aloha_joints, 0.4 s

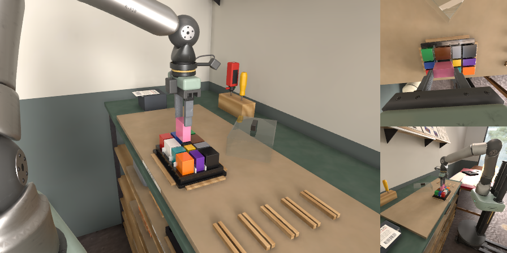R joints -66 41 -76 110 44 66 -8, 491 80 150, 0 0 -100, -35 -94 0, 51. Torso joints 514. Base. Camera 37 -386 401, 66 64 -39, 70 -71 1
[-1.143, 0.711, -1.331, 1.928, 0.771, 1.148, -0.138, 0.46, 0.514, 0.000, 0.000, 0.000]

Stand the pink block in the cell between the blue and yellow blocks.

[-1.127, 0.725, -1.289, 1.961, 0.804, 1.089, -0.167, 0.37, 0.514, 0.000, 0.000, 0.000]
